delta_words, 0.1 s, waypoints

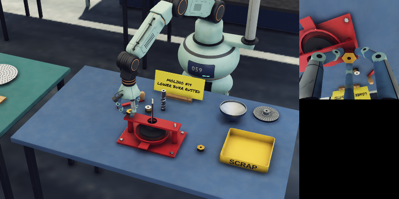R -87 1142 1556, 0 100 1, -36 -1 93, 30, tips 0 -22 148, 20 12 147, -20 12 148. Base. Camera 2047, 0 57 82, 100 0 0

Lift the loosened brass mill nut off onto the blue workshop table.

R down 1 ccw 2 close 17t500513493i485491491m515491491 B500500500
